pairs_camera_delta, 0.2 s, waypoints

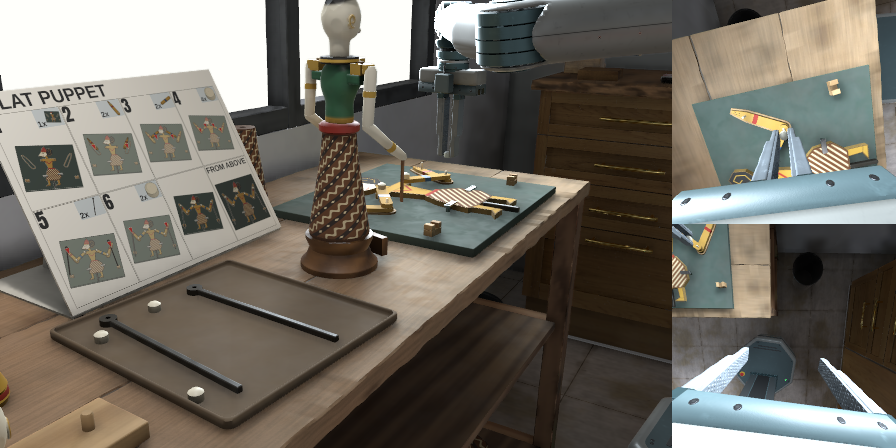R 654 -370 1401, 0 95 31, 65 -23 72, 128. L 233 -154 1386, 0 95 31, 80 19 -57, 15. Base. Camera 365, 0 -95 -31

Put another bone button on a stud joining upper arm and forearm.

R: position x=+0 y=+0 z=+0 | L: position x=-2 y=+14 z=+3 grip=-15 | base forward=+0 left=+0 turn_left=+0.0
